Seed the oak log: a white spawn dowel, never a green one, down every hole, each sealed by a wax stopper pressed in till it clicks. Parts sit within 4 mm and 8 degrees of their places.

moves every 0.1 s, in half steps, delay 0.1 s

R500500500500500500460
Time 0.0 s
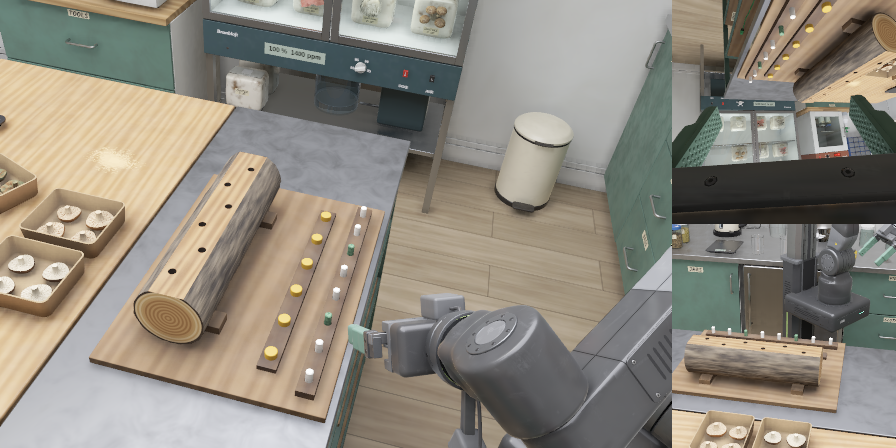C540 R531637364480566572403497476110e614561365

R501502502498502501460
R498504507495506504460
R496510512492512507460
R493516515489518511460
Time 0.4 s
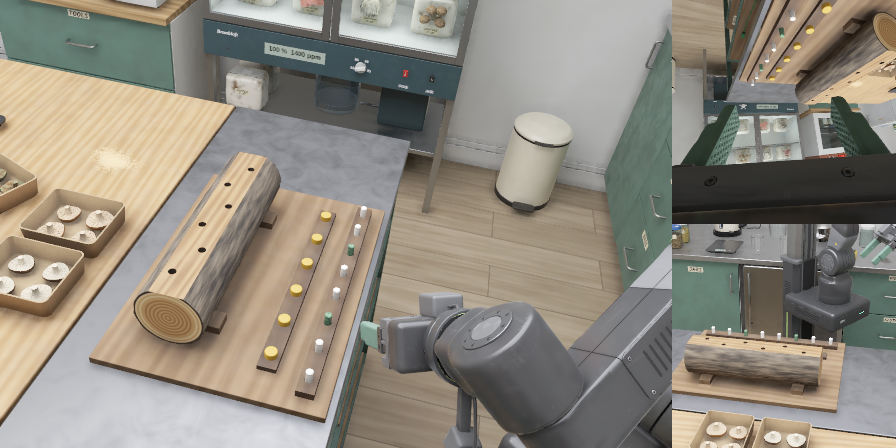C540 R531637365481567571402494480070e614561365

R490520519485522512463
R488524524482526515500
R487526527480528516500
R487528527480530516500
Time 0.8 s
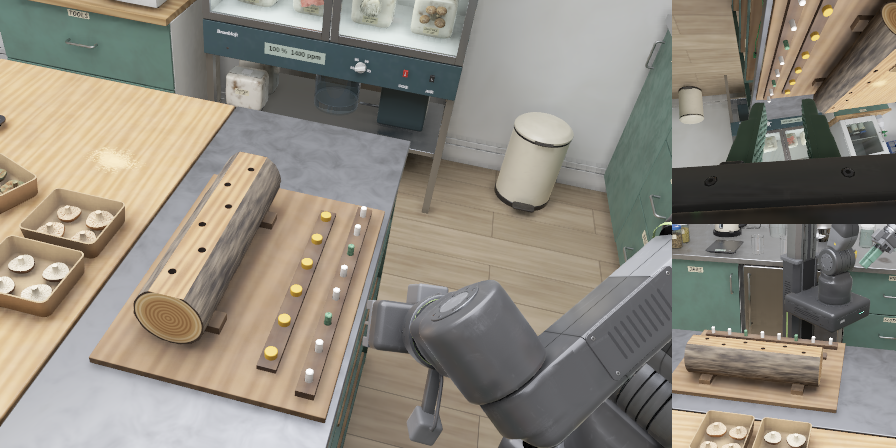C540 R528642369486574566401483499030e612561365

R486528525481528518500
R487530522481528518500
R488530524480528516500
R487530522480528516500
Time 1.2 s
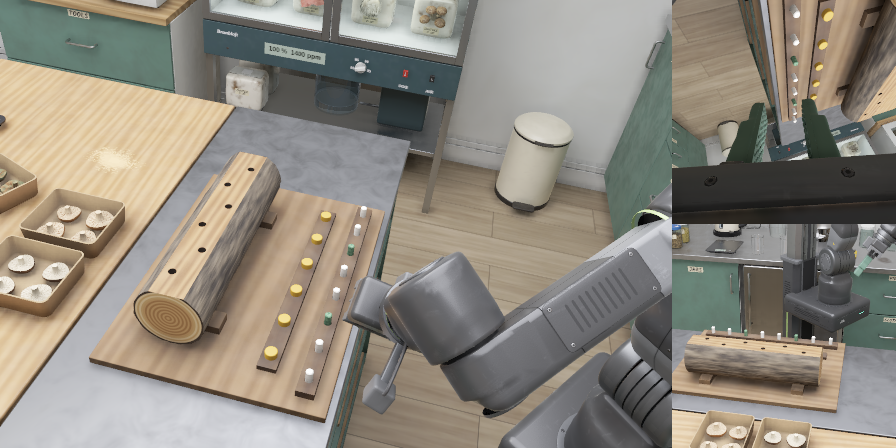C540 R525649375490581557407472523030e610562366

R487530522479528519500
R487530522481528518500
R487532522480528516500
R488534519480530516500
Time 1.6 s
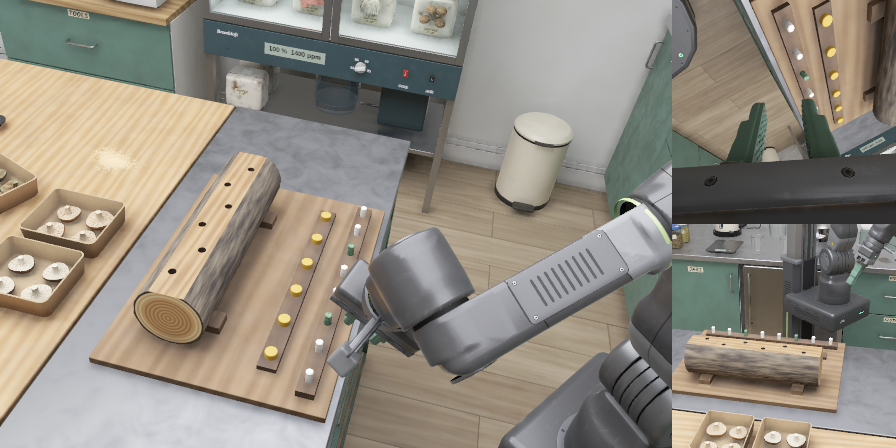C540 R522656380491588547418466546030e608562367

R487532518480530516500
R487532518480528516500
R487534518481528518500
R487534518481528518500
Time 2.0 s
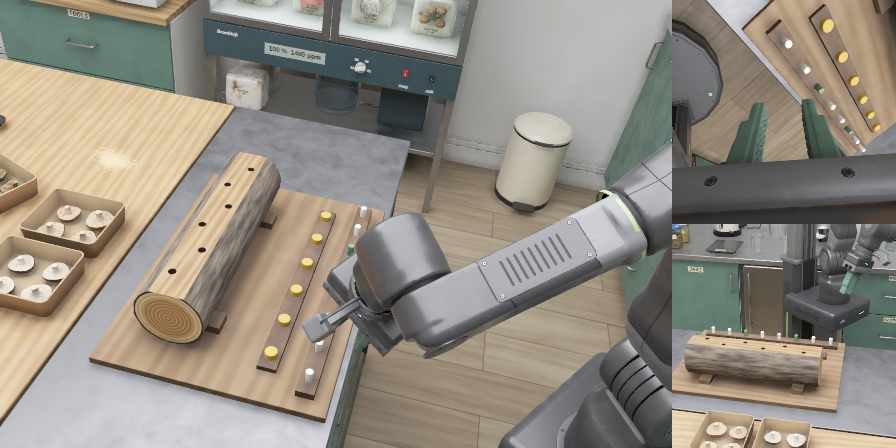C540 R519663384489593536435466568030e605562368

R489534517480528516500
R489534515480528516500
R489534515481528518500
R489534515481528518500
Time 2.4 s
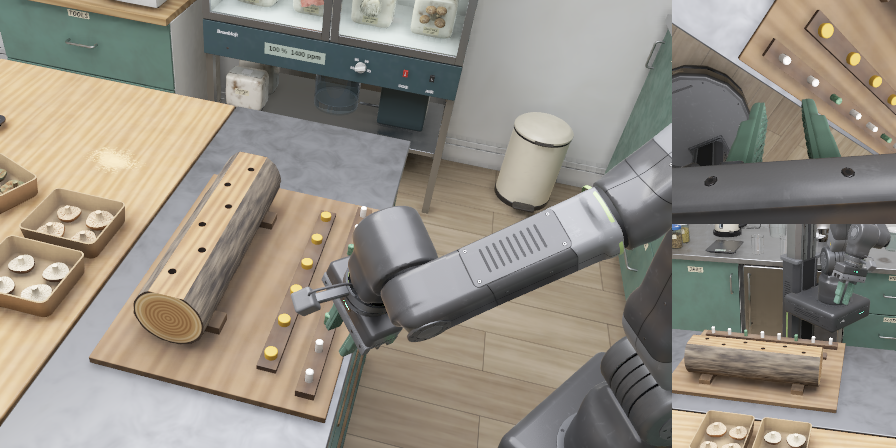C540 R516671388483595525455470584030e602563369

R488536513480528516500
R490536512480528516500
R490536512481530518500
R490536512481530518500
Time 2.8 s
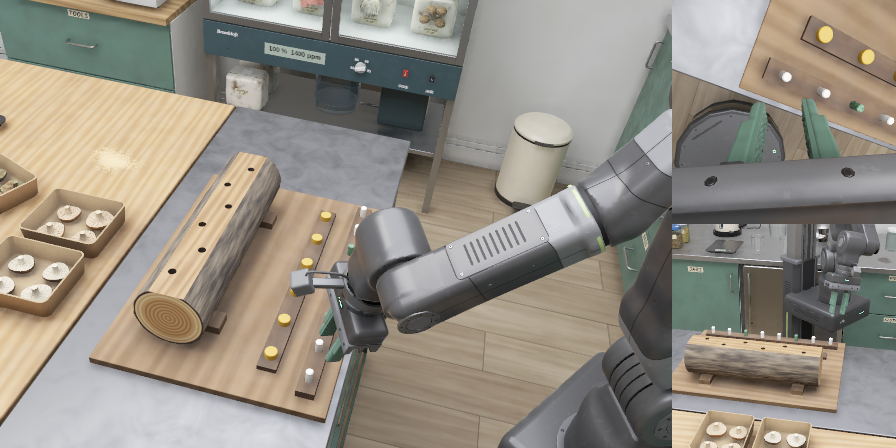C540 R513679391476596515478479595030e598564371

R492536512480528516500
R491536510480528516500
R492532507482526515500
R494526507486522514500
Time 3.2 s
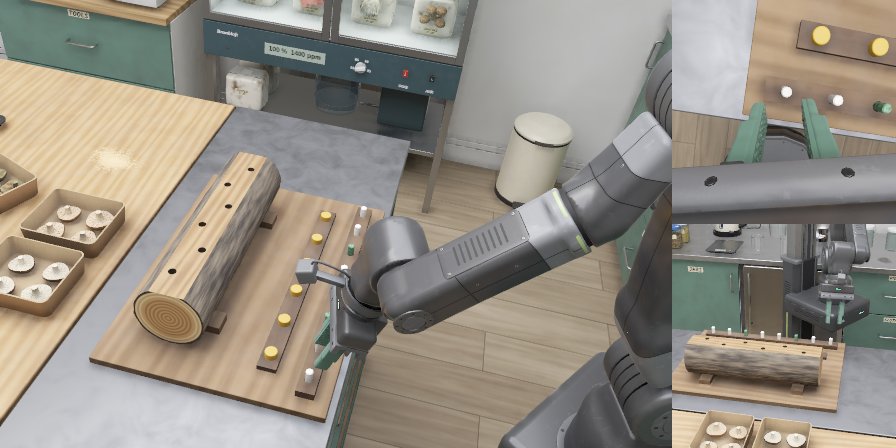C540 R511687393467594508502492600030e593565373

R496518506489516511500
R499512503492510507500
R500506500497506503500
hold
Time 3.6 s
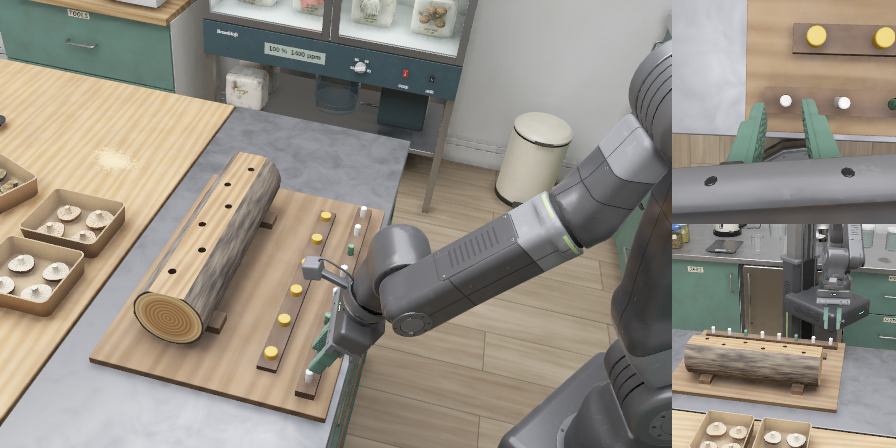C540 R510691394461592505513500599030e589566374

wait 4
R502498499
hold
hold
R502500499
R496512500
R492528501
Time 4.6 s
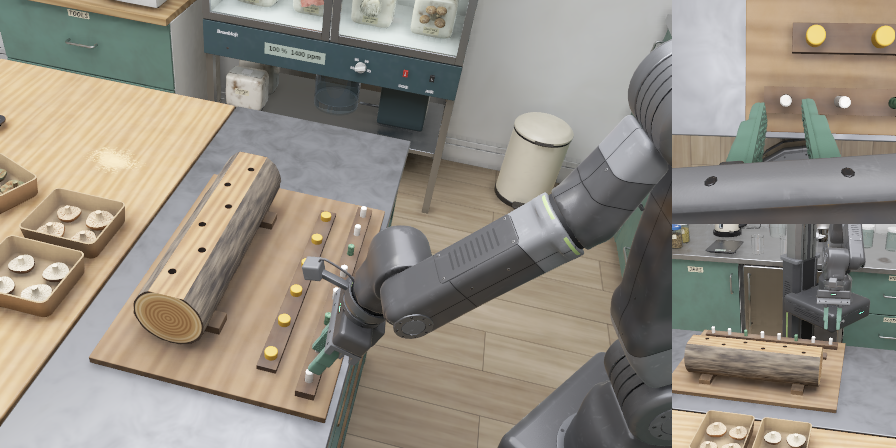C540 R510691394461592505513500599030e588567374

R490538502
R493538503
R496528501
R500518500
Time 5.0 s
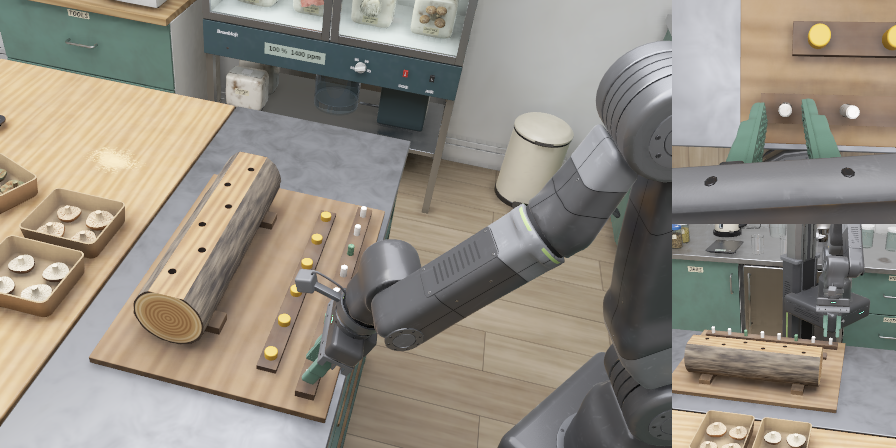C540 R508698395461592505513500599030e582569374

R502508499
hold
hold
R502500499498500501470
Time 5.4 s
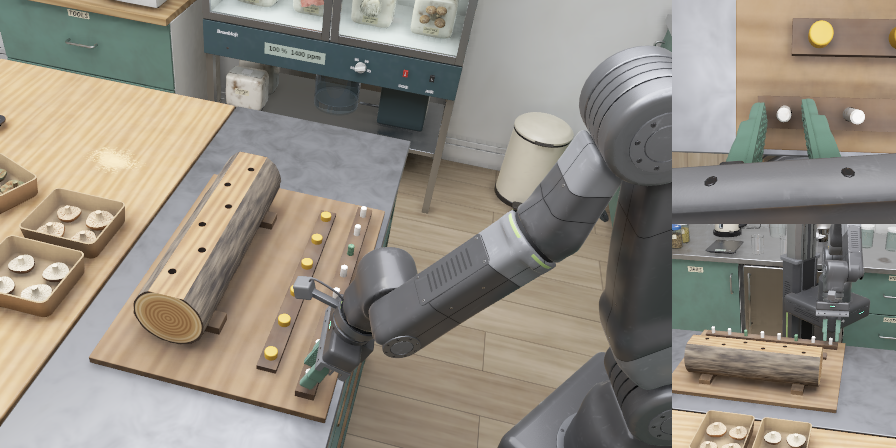C540 R507701395461592505513500599030e579570374

hold
R502498499500500500500
hold
hold
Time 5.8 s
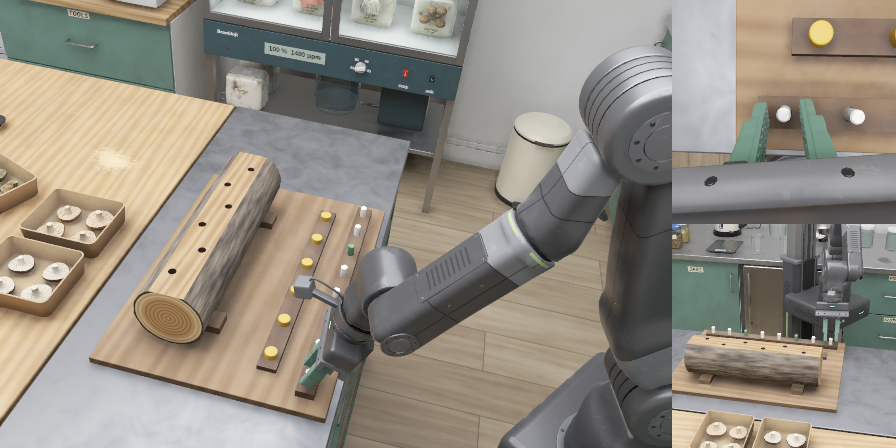C540 R507701395461592505513500599015e579570374

hold
R501496497
R501482497
R500466500
R495446504
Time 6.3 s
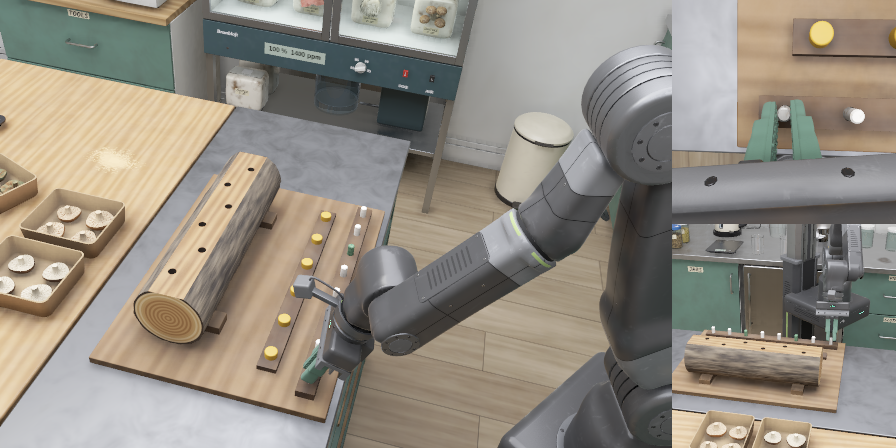C540 R507700395461592505513500599011e580570374

R484434508
R464424518
R447422529
R431428537
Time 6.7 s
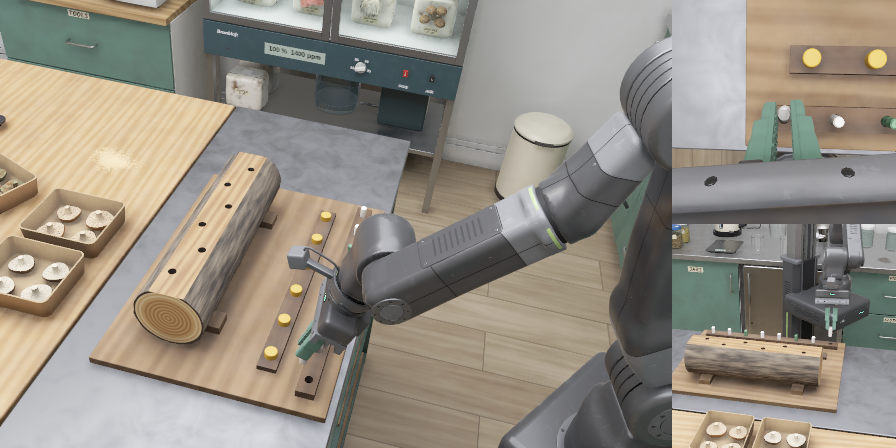C540 R503686397461592505513500599011e588567375

R421438541
R416448545
R413454546
R411464547
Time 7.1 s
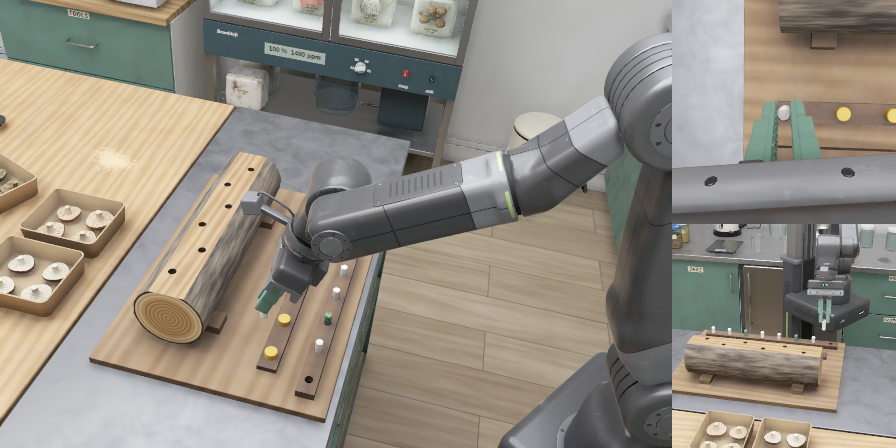C540 R487673406461592505513500599011e583569378

R409474547
R407484548
R411492547
R425500539
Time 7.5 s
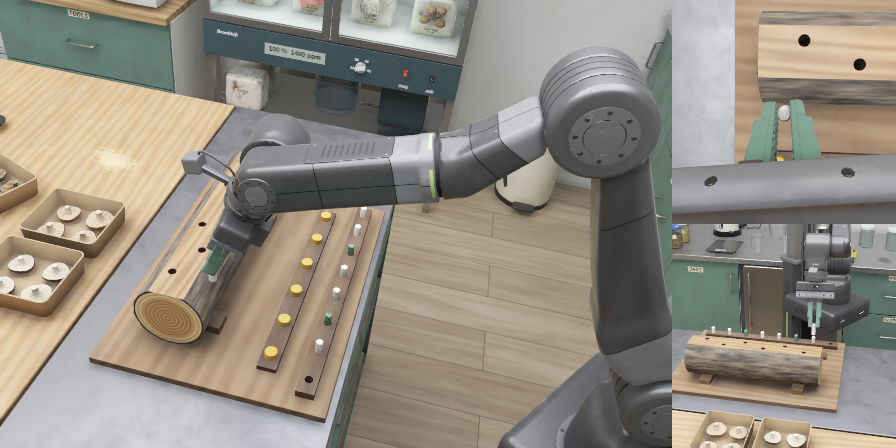C540 R467667416461592505513500599011e569576383

R445504529
R466506517
R483504511
R493502505
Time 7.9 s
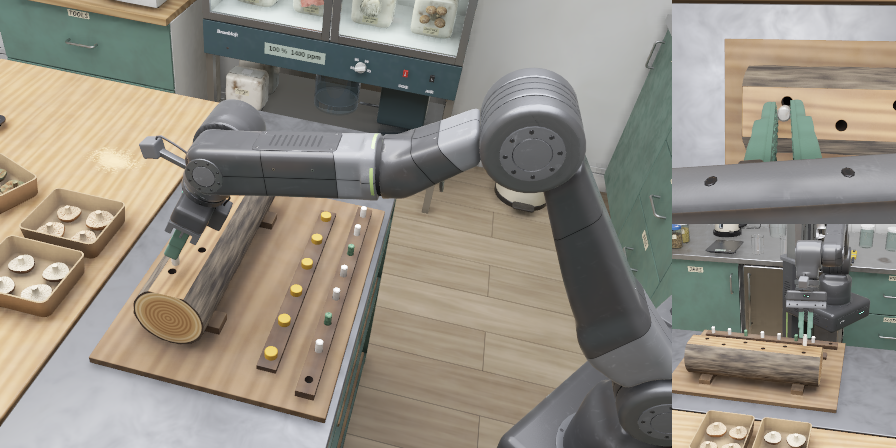C540 R453668424461592505513500599011e557585387

hold
hold
hold
hold
R502508499
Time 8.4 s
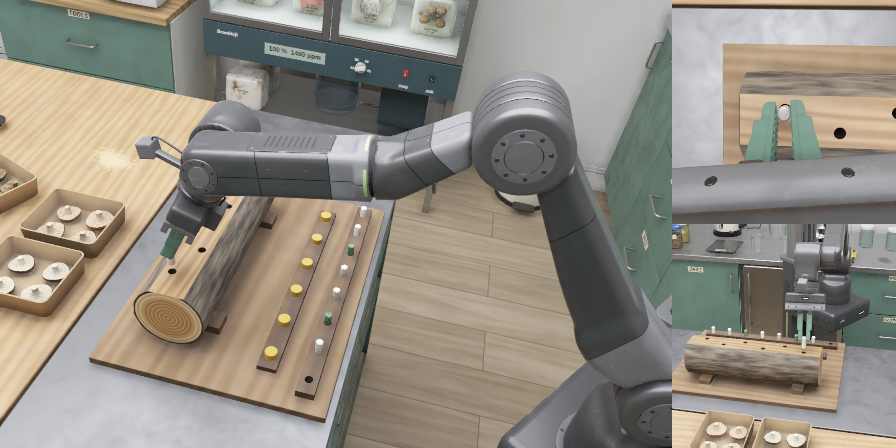C540 R452668424461592505513500599011e557585387

R502518499
R502522499
R504520499
R504524499
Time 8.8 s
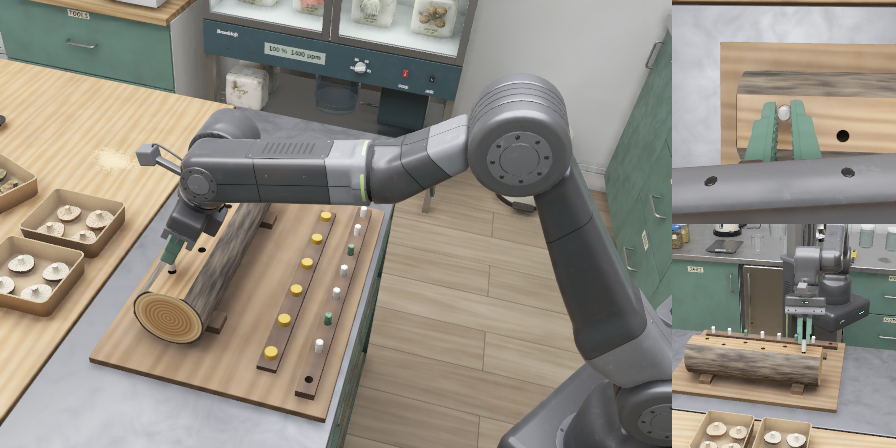C540 R452672424461592505513500599011e556586387

R502528499
R502520499
hold
hold
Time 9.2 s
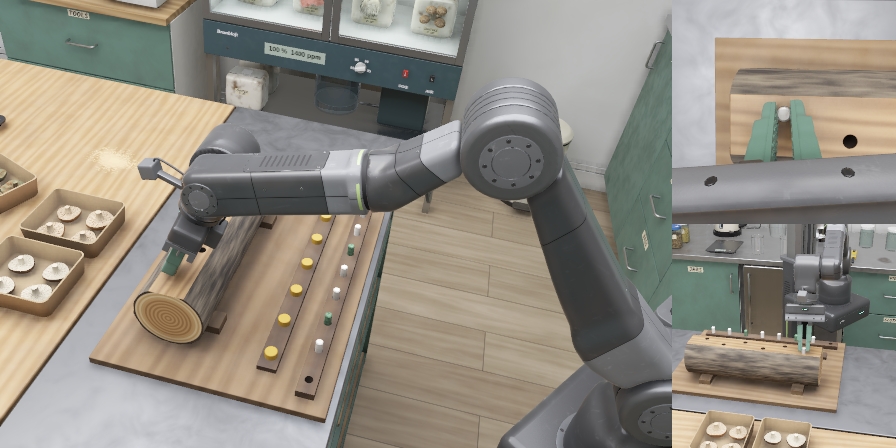C540 R452677424461592505513500599011e554587388

hold
hold
R502498499500500500515
hold
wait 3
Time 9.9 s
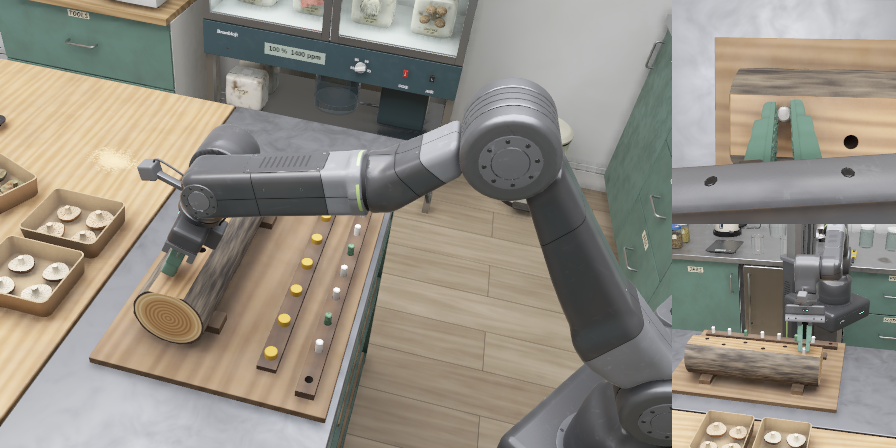C540 R452677424461592505513500599019e554587388

hold
R504496500501500502504
R504484500
R506470500500502500500
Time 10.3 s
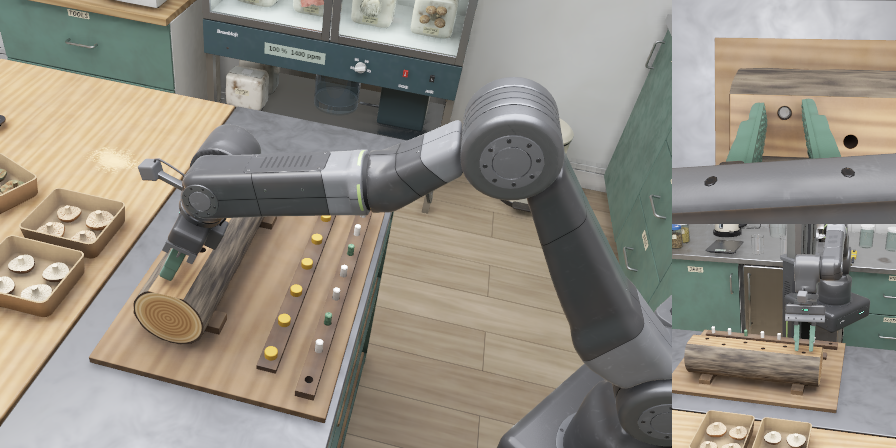C540 R452677424461592505513500599030e555587388

R514450497
R523436493500502500500
R549434488500502500500
R573444483500504500500
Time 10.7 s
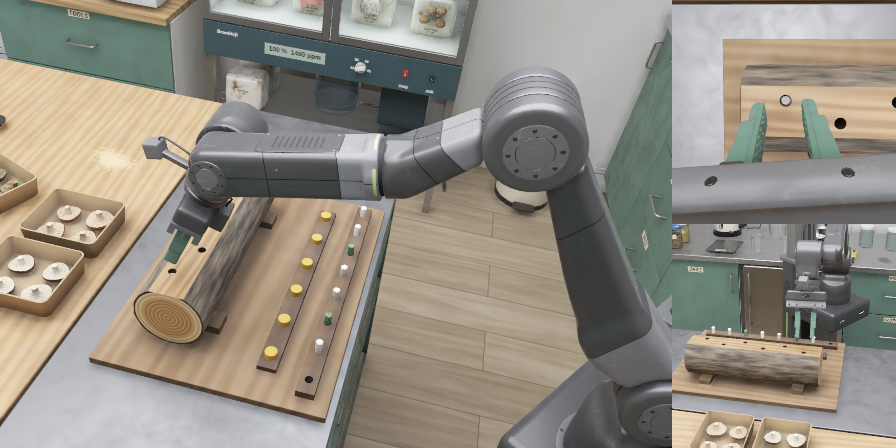C540 R456666423461592506515500599030e559583387

R592466478500504500500
R598492478500504500500
R598516478
R596532476499502498500
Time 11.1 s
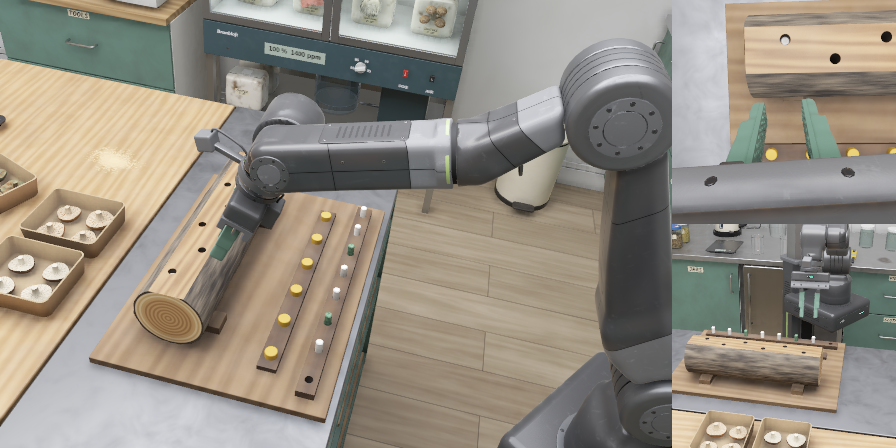C540 R475661419460592507518500598030e576572383

R591546476499504498500
R586554478
R580560480500504500500
R576566482
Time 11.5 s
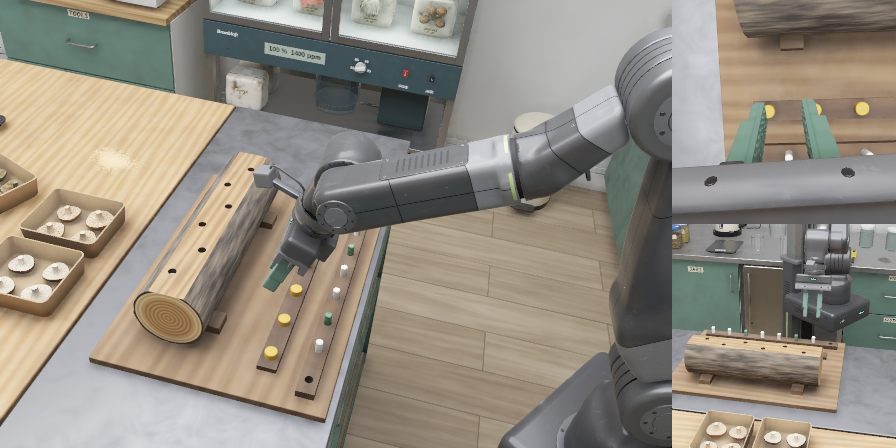C540 R494672414461592507520500598030e587567380

R570574482499504498500
R562576483
R549568488500502500500
R537556490500502500500
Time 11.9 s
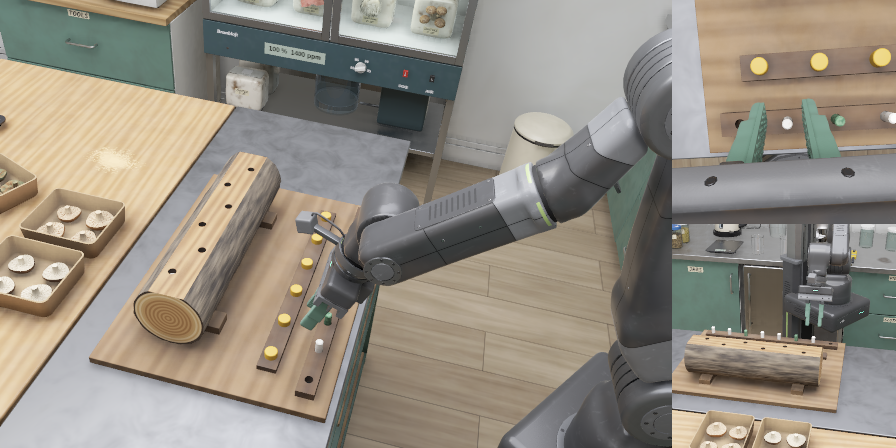C540 R508688410462592508522501598030e589566379

R523540493
R513524495
R506510498500502500500
R504502499
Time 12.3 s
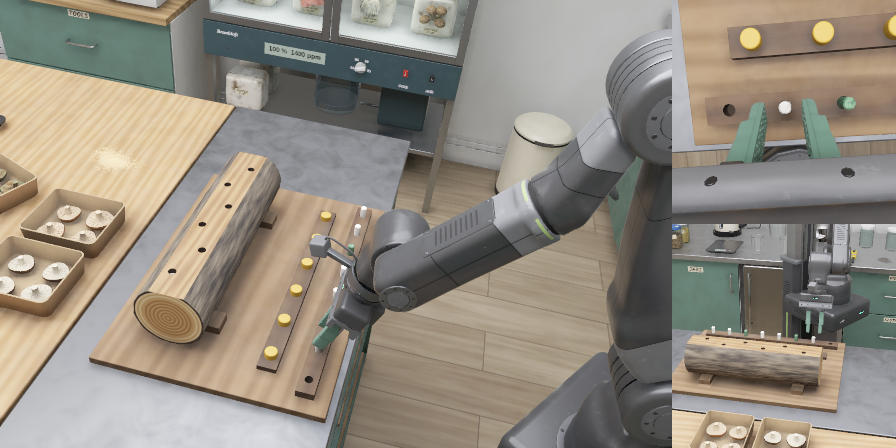C540 R512695409462592508523501597030e585568379

hold
hold
R496514501
R492528501
R494526500
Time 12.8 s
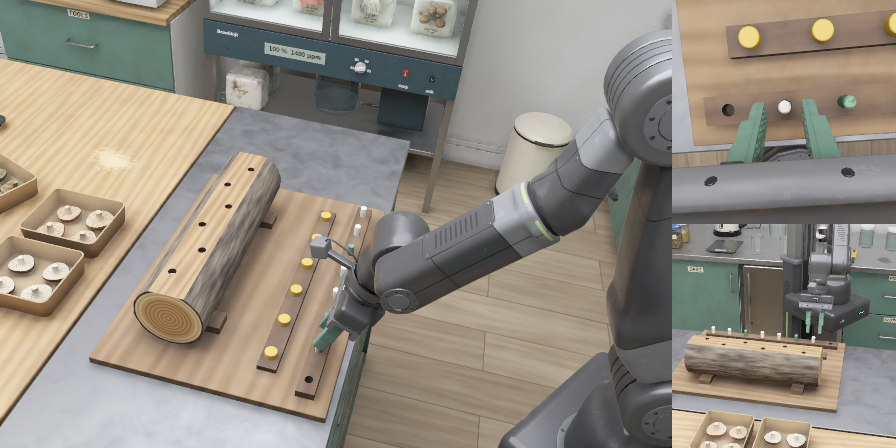C540 R512697409462592509524501597030e584568380

R500516500
R502508499
R502502499
hold
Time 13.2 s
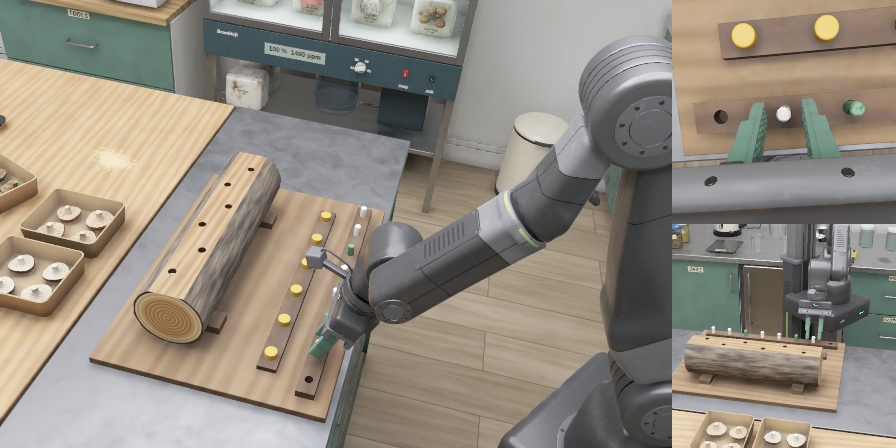C540 R511701410462592509524501597030e579570380

R502498499500500500470
hold
hold
hold
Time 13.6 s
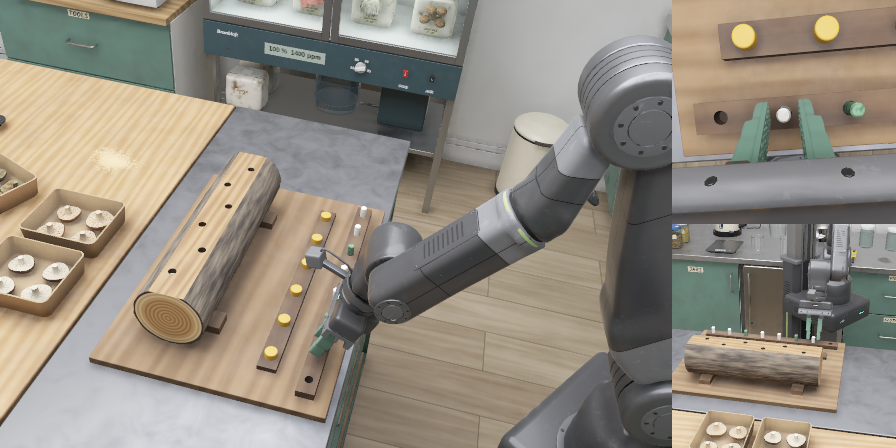C540 R511701410462592509524501597013e579570380

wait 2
R502496499
R502482499
R502464499
R496448501
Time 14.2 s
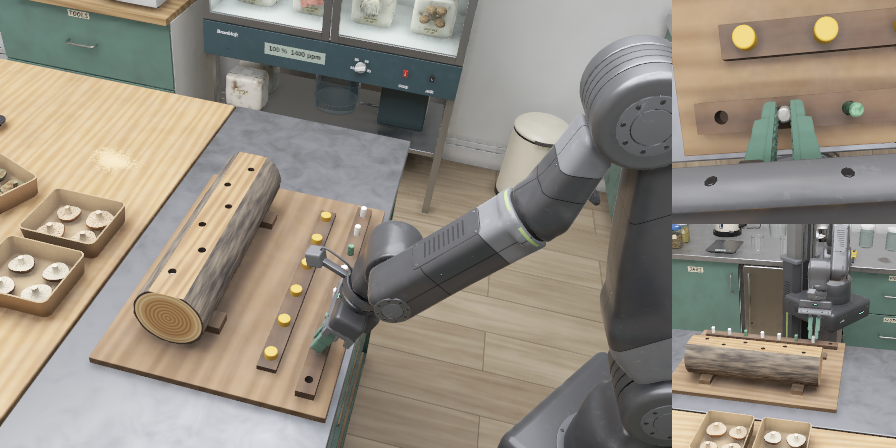C540 R511700410462592509524501597011e581570380

R488438507
R470428516
R454422526
R442428533
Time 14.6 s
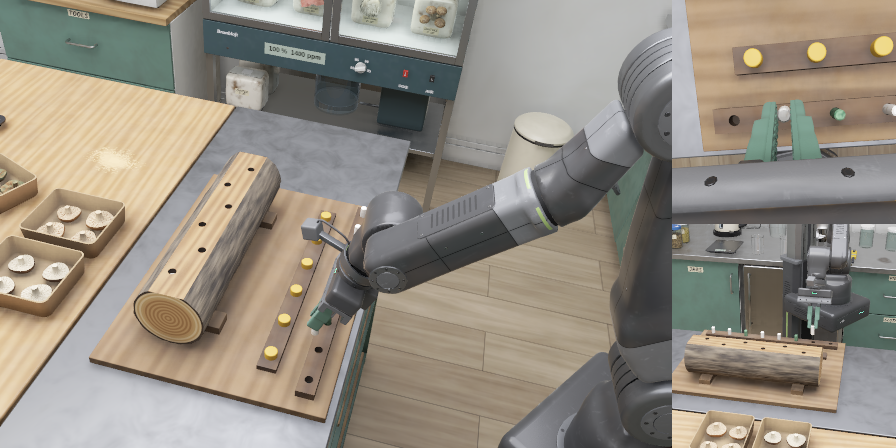C540 R508687412462592509524501597011e589567379

R432436536
R426446541
R422454542
R418464544
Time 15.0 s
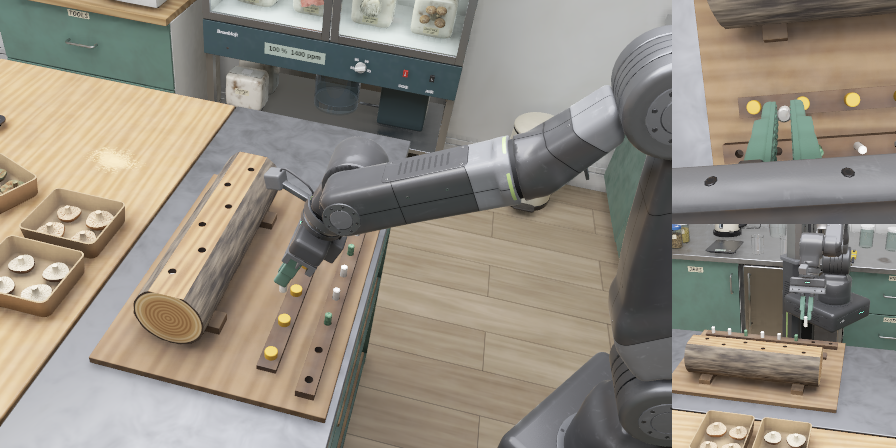C540 R493673420462592508523501597011e586568382

R416472545
R415480547
R419490546
R433500538
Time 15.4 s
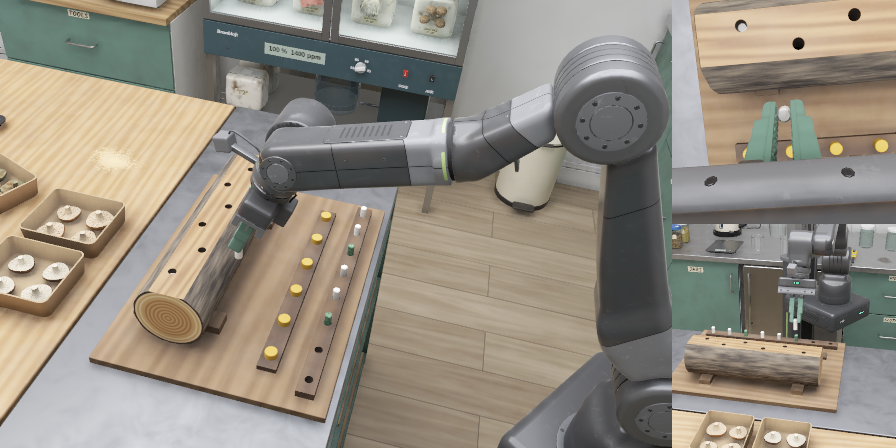C540 R473666431462592508523501597011e569577389

R449506528
R468506517
R482504509
R494502502
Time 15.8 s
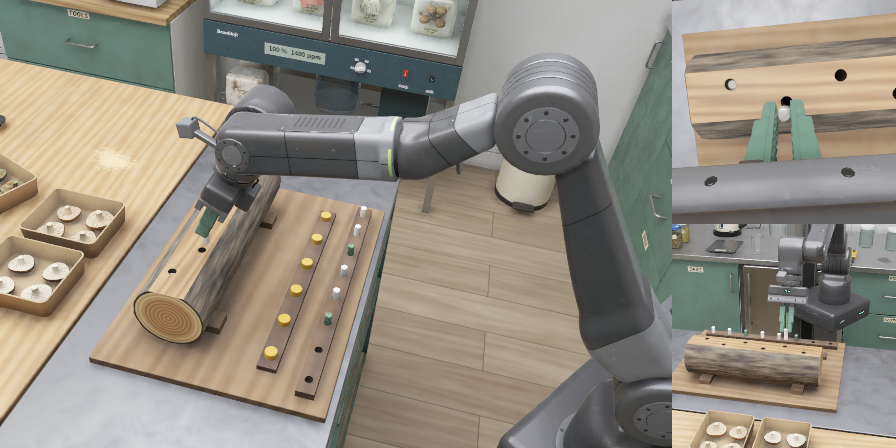C540 R463668437462592509524501597011e563581391

hold
hold
hold
R503508501
R501518502
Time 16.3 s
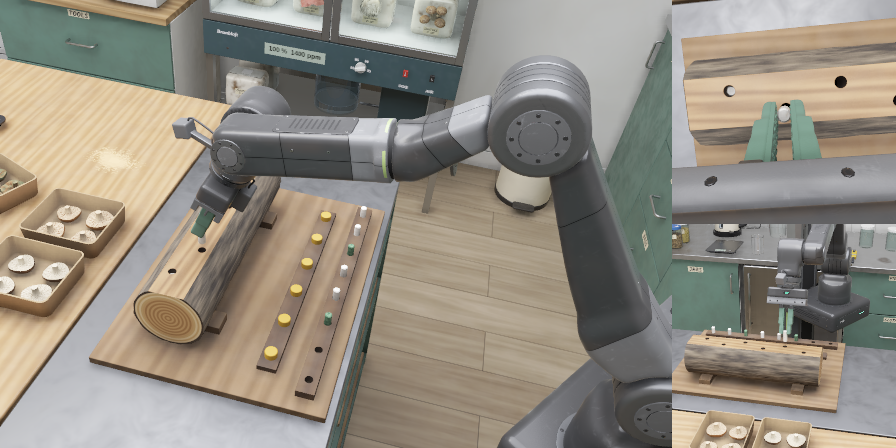C540 R462668437462592509524501597011e562582392

R501522502
R502522499
R504528499
R504530499
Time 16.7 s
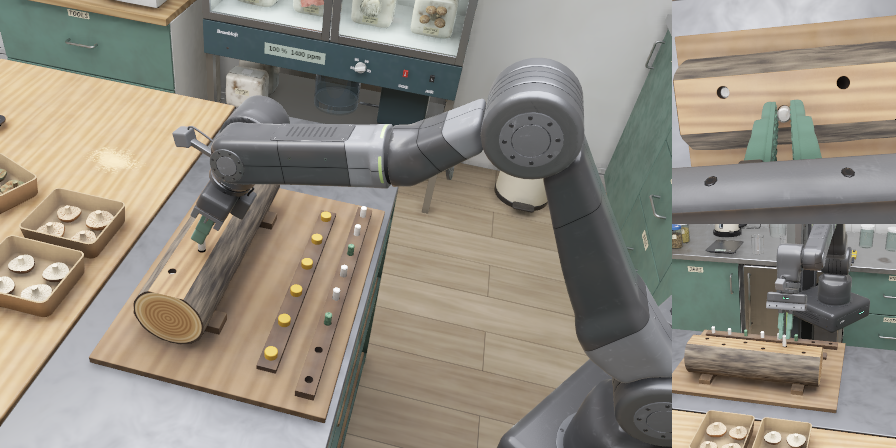C540 R462673437462592509524501597011e560583392

R502520499
hold
hold
hold
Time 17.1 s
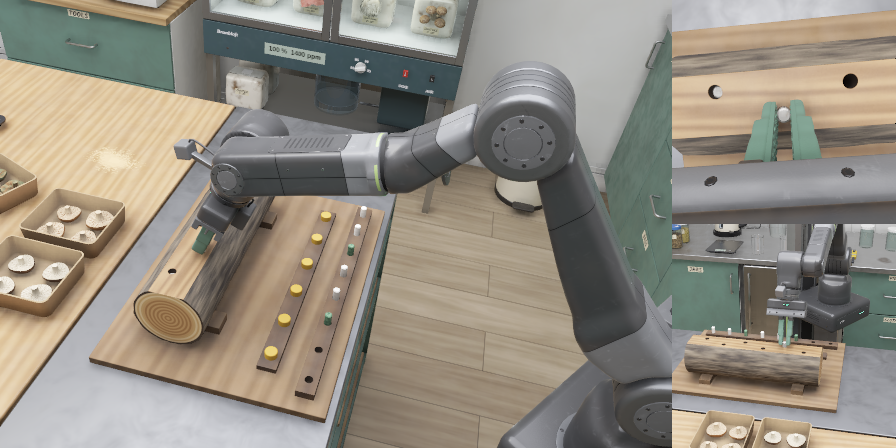C540 R462677437462592509524501597011e559585393

R504498499500500500515
hold
R502498499
hold
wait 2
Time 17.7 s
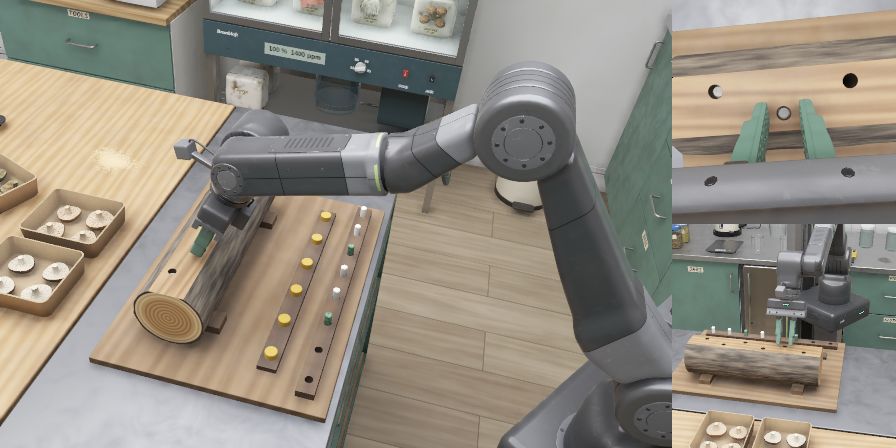C540 R462677437462592509524501597026e559585393

R502492499500500500505
R504478499
R508460499501502502500
R515444501
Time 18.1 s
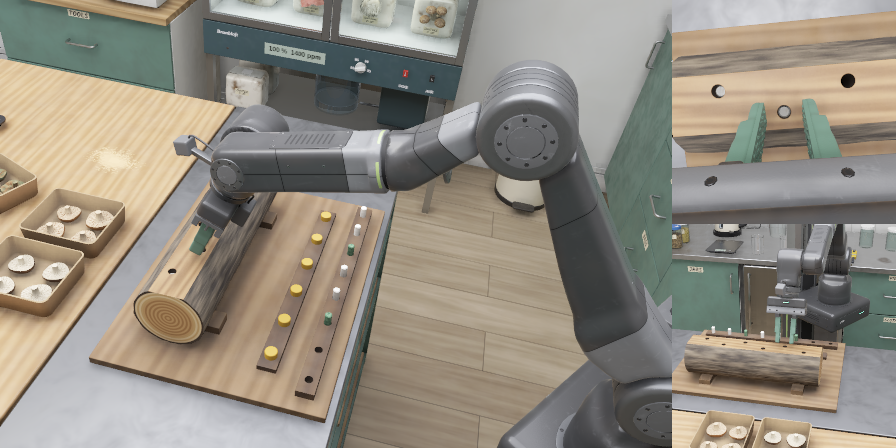C540 R462675437462592509524501597031e559584392

R534436500500504500500
R558436501500506500500
R580452502500506500500
R593478503500504500500
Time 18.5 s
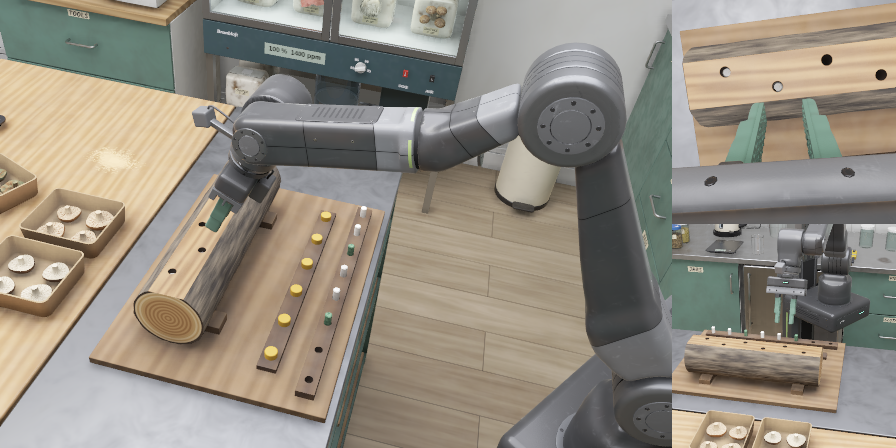C540 R471662437462592510527501596031e568578390

R597506502500504500500
R594526501502506499500
R590540500502506499500
R585550500500504500500
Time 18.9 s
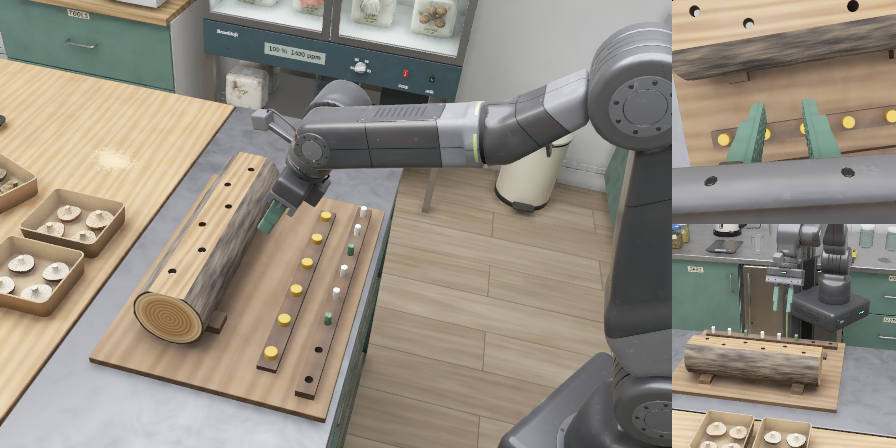C540 R491664438462592512531500595031e583570388

R582558501500504500500
R575564501500506500500
R568570500500506500500
R564576499500506500500
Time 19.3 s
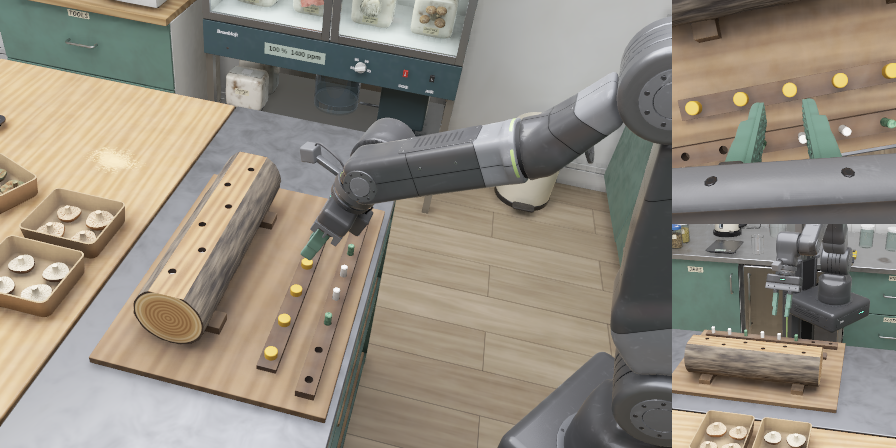C540 R508677438462592513534500594031e590567387

R553574499
R540562500500504500500
R528546500
R516530498
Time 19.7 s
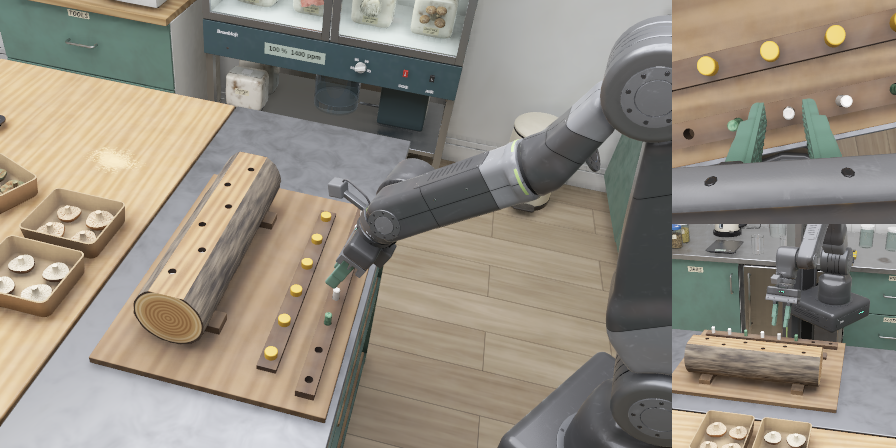C540 R518692438462591515537501593031e587568390

R508516499
R504506499
hold
hold
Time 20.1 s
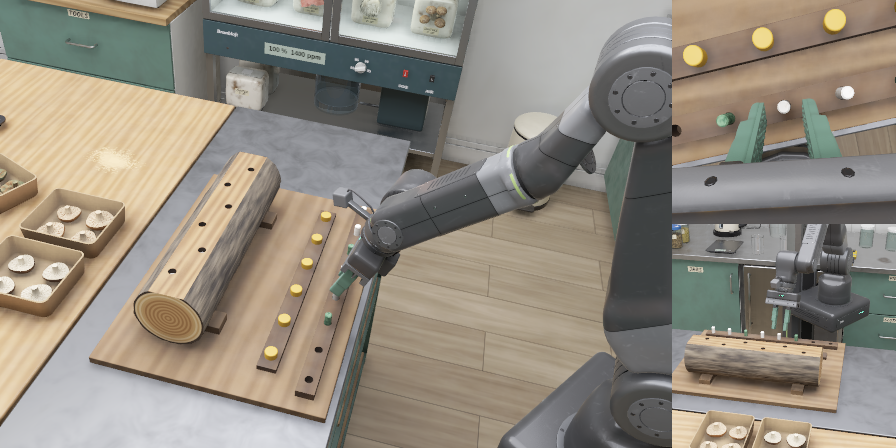C540 R519696438462592515537501593031e585569391

hold
hold
hold
R499498498
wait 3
R498514501
R496528501
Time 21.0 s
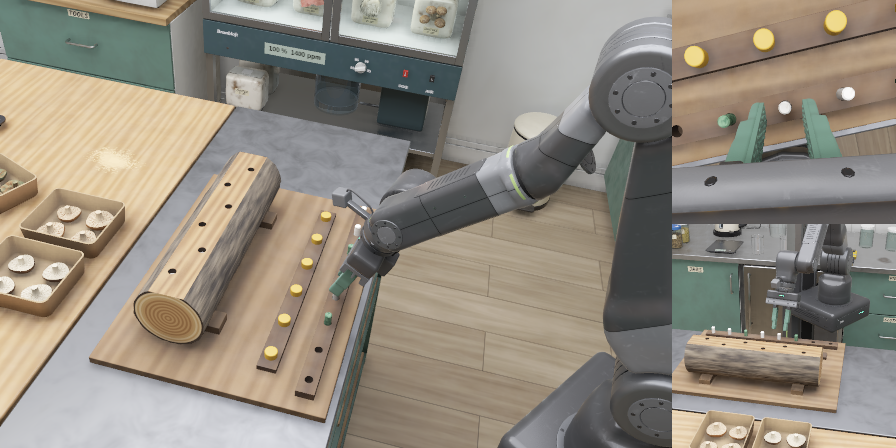C540 R519695438462592515537501593031e585569391

R496528501
R499518498
hold
hold
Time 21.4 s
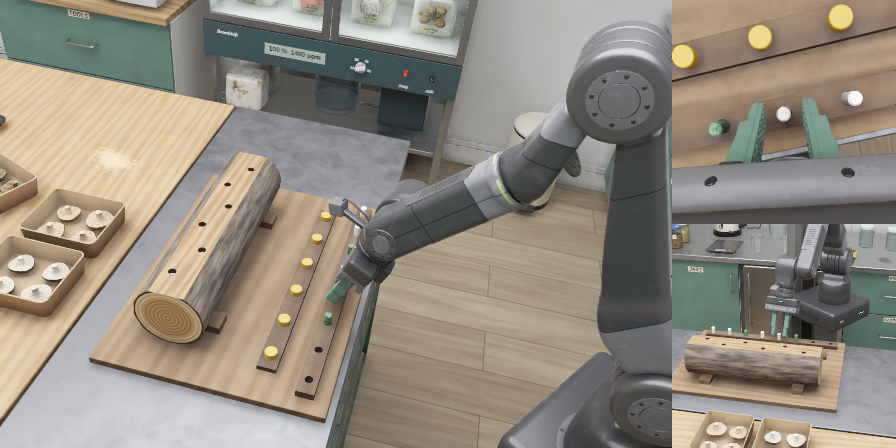C540 R518701439462591515537501593031e581572393

hold
R502500499500502500470
hold
hold
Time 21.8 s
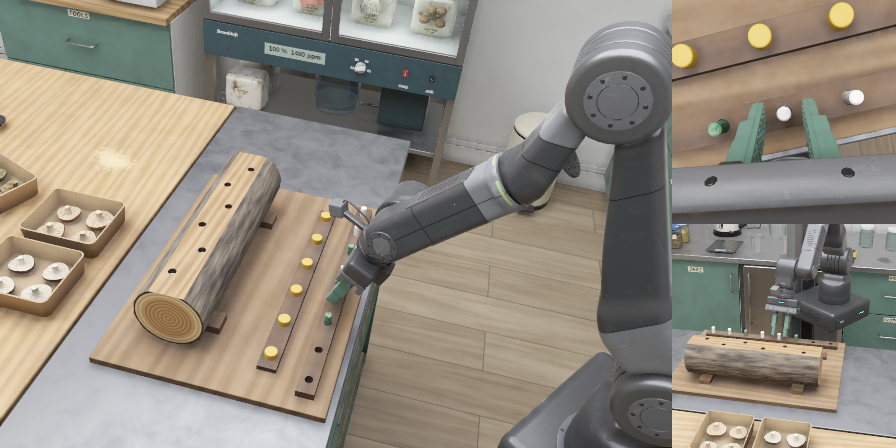C540 R518701439463592515538501593031e580572393

hold
hold
hold
R499490498
